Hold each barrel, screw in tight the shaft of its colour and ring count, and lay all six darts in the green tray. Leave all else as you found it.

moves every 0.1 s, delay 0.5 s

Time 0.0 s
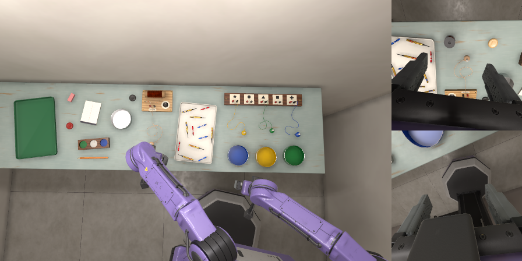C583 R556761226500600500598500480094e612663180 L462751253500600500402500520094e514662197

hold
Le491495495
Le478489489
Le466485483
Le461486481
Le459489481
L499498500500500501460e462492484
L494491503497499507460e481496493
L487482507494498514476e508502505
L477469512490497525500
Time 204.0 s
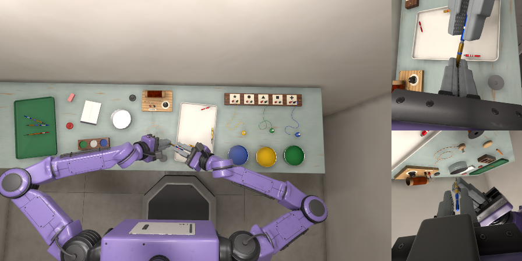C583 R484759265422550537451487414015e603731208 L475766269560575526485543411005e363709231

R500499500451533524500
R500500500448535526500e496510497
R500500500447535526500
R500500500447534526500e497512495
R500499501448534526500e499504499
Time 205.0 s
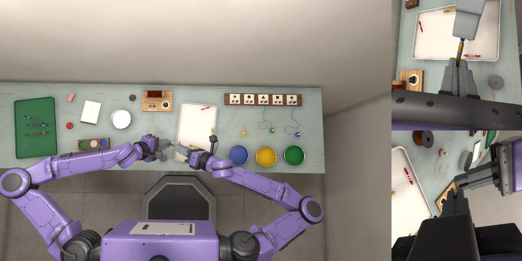C583 R484759265422551537445416499004e602736206 L475766269560575526485543411005e363709231

R500500500447534526500
R500500500448534526500e501498501
R500500500448535526500
R500500500447535527500
R500500500447535527500e500500500
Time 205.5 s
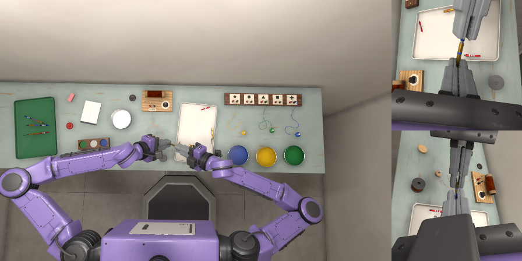C583 R484759265422550538504444583004e602737206 L475766269560576526485543411005e363709231

R500500500447534527500
R500500500448534526500e501497501
R500500500447534527500
R500500500447535527500e500499500
R500500500447535527500
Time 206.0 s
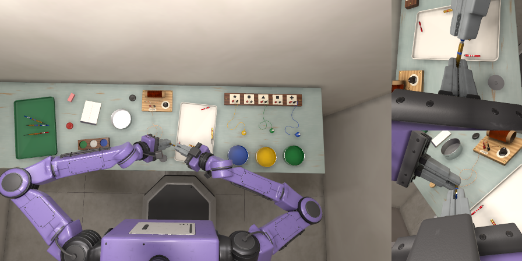C583 R484759265422550538559535573004e602737206 L475766269560576526485543411005e363709231

R500499500448534526500
R500500500450533525500
R500500500462526520500
R500500500474517513500
R500499500483511509500
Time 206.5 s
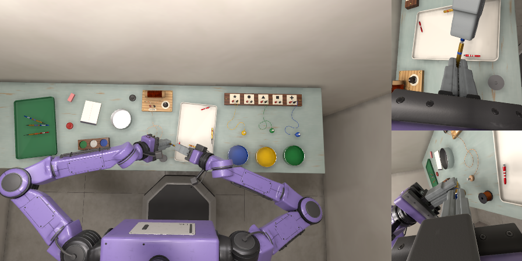C583 R484759265422550538546586481004e602737206 L475766269560575526485543411005e363709231

R500499500485510507500
R500500500486510507500e497509496
R500499500486509507500e494516493
R499499499486509508500e483538483
R500499500490507506500e480539481
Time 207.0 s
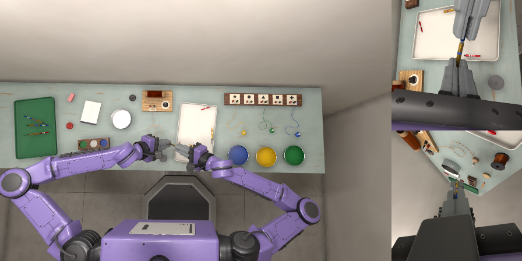C583 R484759265422550538495555417004e601739205 L475766269560575526485543411005e363709231

R500500500
hold
hold
hold
R500499500519487490510e513478511
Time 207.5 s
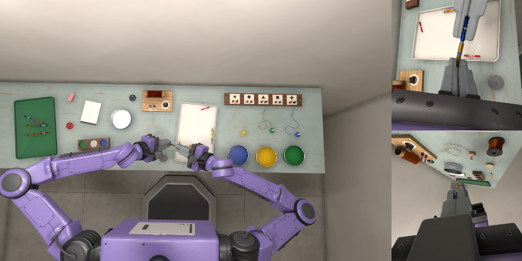C583 R484759265423551537478534409004e598745203 L475766269561575526485543411005e363709231

R500499499539475481508e521457520
R500499500551467475500e521455520
R501501500552466474500
R501500500553465473500
R501500500552465473500e503489504
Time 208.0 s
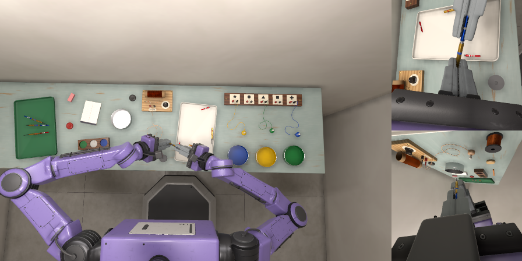C583 R484759265422550538473527408004e595752199 L475766269560575526485543411005e363709231

R500500500553465473500
R500500500552465474500
R500500500552466474500
R500500500552466473500e503493503
R500500499553466473500
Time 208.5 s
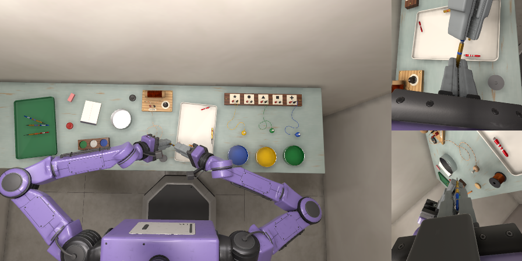C583 R484759265422550538531583453012e602737206 L475766269560576526485543411005e363709231

R500500499553465473500
R500499500553465473500
R500500500552465473500
R500500500552466474500e501493503
R500500500552466474500
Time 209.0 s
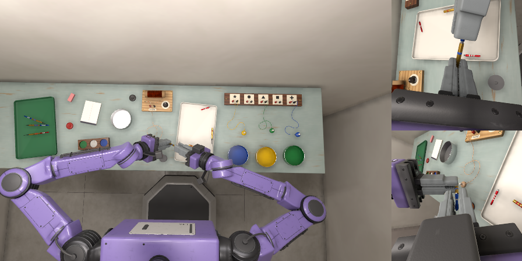C583 R484759265422550538563565542012e603732208 L475766269560575526485543411005e363709231

R500500500553465474500
R500500500553465473500
R501500500553466473500e501492502
R500500500553466473500
R500500500552466474500
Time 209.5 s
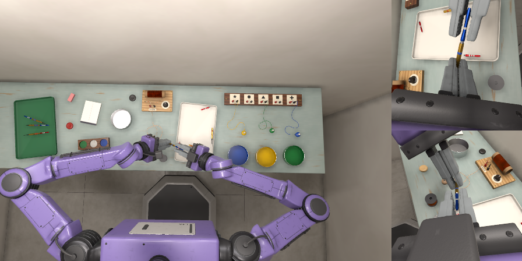C583 R484759265422550538524468592012e604728210 L475766269560575526485543411005e363709231

R500500500552465474500e500492503
R501500500552465473500
R500500500553466473500
R500499500553466474500
R500500499549467475500
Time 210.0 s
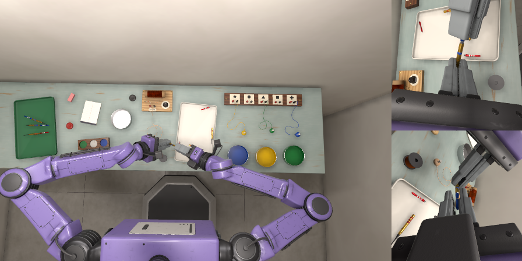C583 R484759265422551538458414528012e604724211 L475766269560575526485543411005e363709231

R500500500533478483500
R500500500515490492500
Re500503499
hold
hold
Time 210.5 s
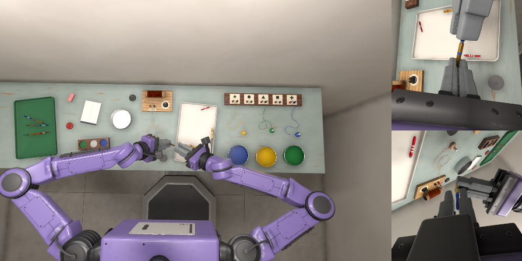C583 R484759265423551538439457433012e604719213 L475766269560575526485543411005e363709231

hold
R500500500482512510488
R500500500463524519500
R500500500451532525500
R500500500449534526500
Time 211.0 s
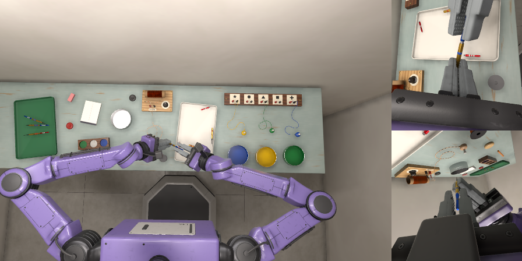C583 R484759265423551538450489414012e604718214 L475766269560575526485543411005e363709231

R500500500449534526500e499512496
R500500500448534526500
R500500500448533526500
R500500500449533526500
R500500500449534525500e499510497
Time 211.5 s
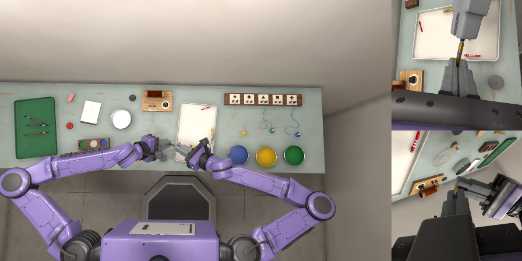C583 R484759265422551537438449440004e604719213 L475766269560575526485543411005e363709231

R500500500449534525500
R500500500448534526500
R500500500449533526500
R500500500449533526500e498510496
R500499500449534526500
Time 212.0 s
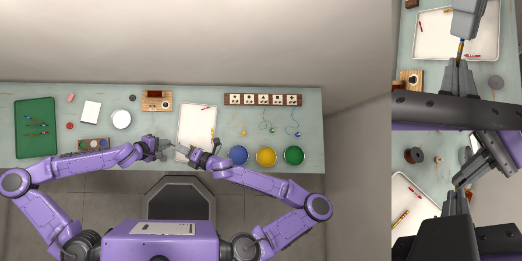C583 R484759265422550537462415536004e604724211 L475766269560575526485543411005e363709231

R500500500449534526500
R500500500449534526500
R500500500449533526500e498510496
R500499500449533526500
R500499500449534526500
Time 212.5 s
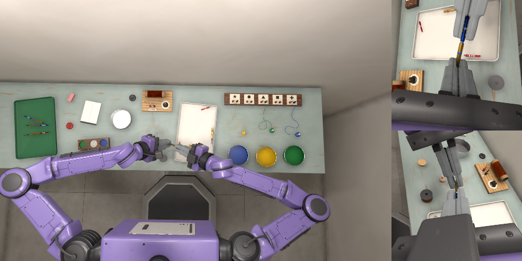C583 R484759265422550538527472592004e604728210 L475766269560575526485543411005e363709231

R500500500449534526500
R500500500449534526500e498510495
R500500500449534526500
R500500500449534526500
R500500500449534526500e497511495
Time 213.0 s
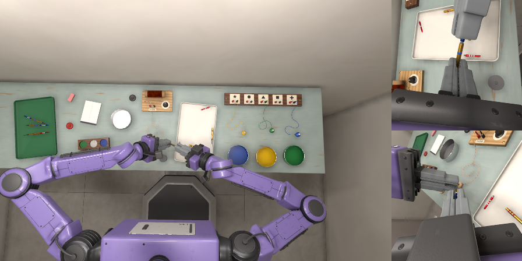C583 R484759265422550538563560549004e603733208 L475766269560575526485543411005e363709231

R500500500449534526500
R500500500452532525500
R501500500467522517500
hold
hold
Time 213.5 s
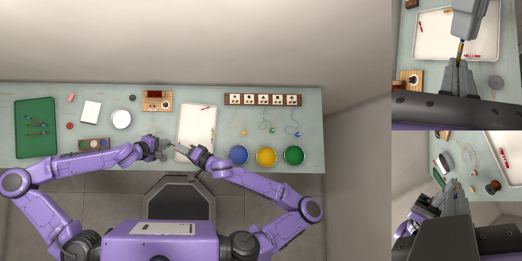C583 R484759265423551538531583453004e602737206 L475766269560575526485543411005e363709231

hold
R500500500519487490510e501499501
R500500500539475480508
R500499500551467475500
R500499500552466474500e503489504
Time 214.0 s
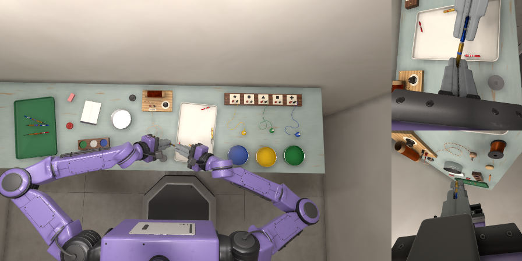C583 R484759265422550538482540410004e601740205 L475766269560575526485543411005e363709231

R500500500552465473500
R500500500552465473500
R500500500553465473500e503491504
R500500500553466474500
R500500499553466474500
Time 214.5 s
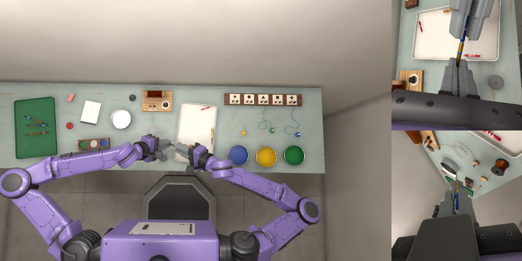C583 R484759265422550538513572431012e601738206 L475766269560575526485543411005e363709231

R500499499552465473500e502491504
R500500500552465473500
R500500500552465473500
R500500500553466474500
R501500500553466474500e501492502
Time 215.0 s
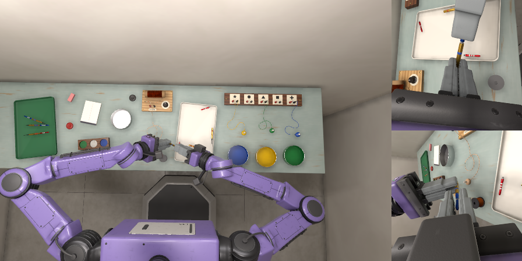C583 R484759265422550538561575526012e602734207 L475766269560575526485543411005e363709231

R500500500553466474500
R500500500552466473500
R500500500552466473500
R500499500553465473500e501493503
R500500500553465473500
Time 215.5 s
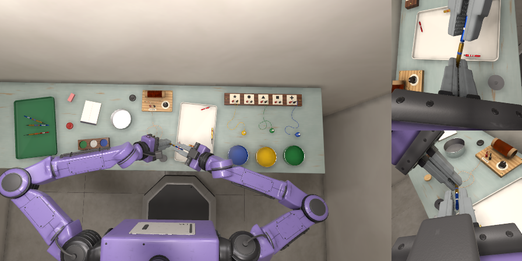C583 R484759265422550538540494591012e603729209 L475766269560575526485543411005e363709231

R500500500553465473500
R500500500552466474500
R500500500552466474500
R500500500553466474500e501492502
R500500500553465473500
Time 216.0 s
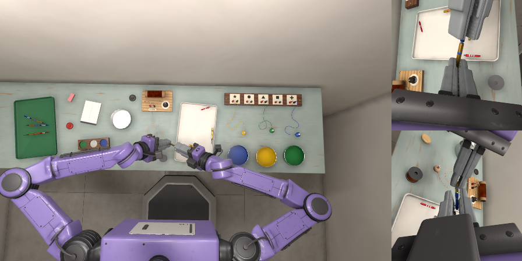C583 R484759265422551538481424562012e604725211 L475766269560575526485543411005e363709231

R501500500553465473500
R500499500549468475500e500491503
R500500500533478483500
hold
hold
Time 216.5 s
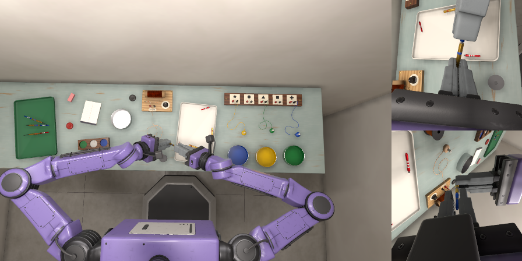C583 R484759265422550538437437455012e604721213 L475766269560575526485543411005e363709231

R500500499500500500500
hold
hold
hold
R500500500481512510488
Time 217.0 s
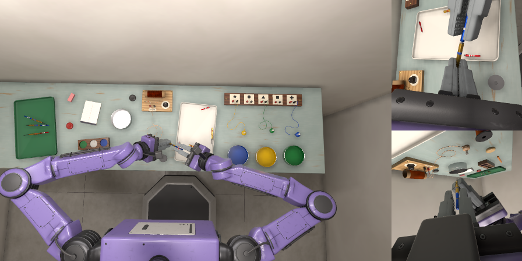C583 R484759265423551538456501410012e604717214 L475766269560575526485543411005e363709231

R500500500462525520500
R500500500449533526500
R500500500448534526500e500512496
R500500500447535526500
R500500500447535526500
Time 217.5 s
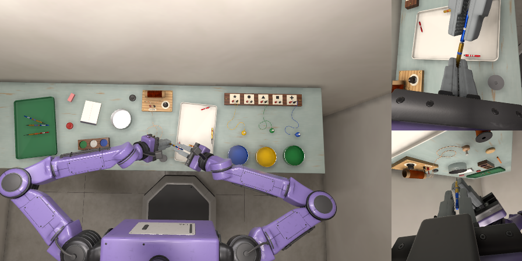C583 R484759265423551538457501410012e604717214 L475766269560575526485543411005e363709231

R500499500447535527500
R500499500448534527500
R500500500448534526500e499511496
R500500500447534526500
R500500500447535526500
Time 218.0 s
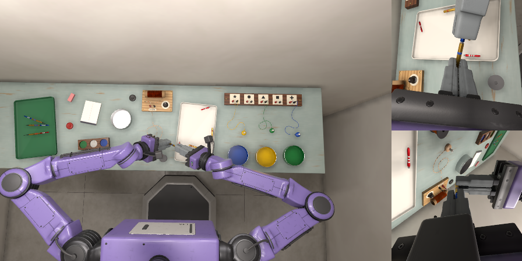C583 R484759265422551538438430465004e604722212 L475766269560576526485543411005e363709231

R500500500448535526500
R500500500448534527500e499510495
R500500500448534527500
R500500500447534527500
R500500500447535526500
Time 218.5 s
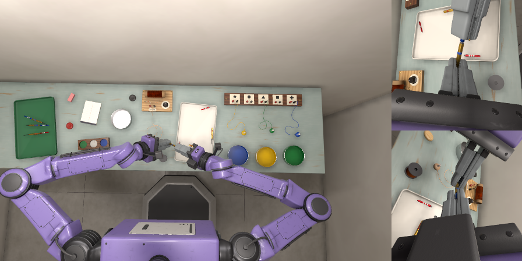C583 R484759265422551537481424563004e604726211 L475766269560575526485543411005e363709231

R500499500447535526500e498510496
R500500500447534526500
R500500500448534527500
R500500500448535527500e499510495
R500499500448535527500
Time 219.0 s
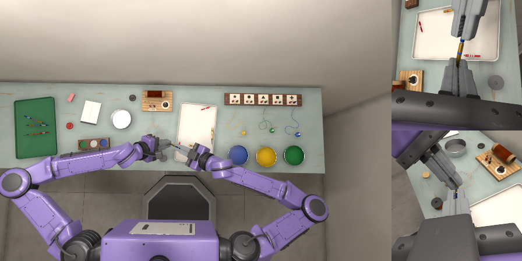C583 R484759265422550538546504589004e603730209 L475766269560575526485543411005e363709231

R500499500447534527500
R500500500448534527500e497511495
R500500500448535526500
R501500500448535526500
R501499500450533525500e497510495
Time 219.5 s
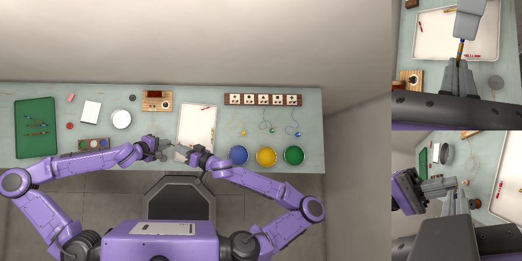C583 R484759265422550538559579515004e602734207 L475766269560575526485543411005e363709231

R500500500466522517500
R500500500485510508500
hold
hold
R501499500519488490510
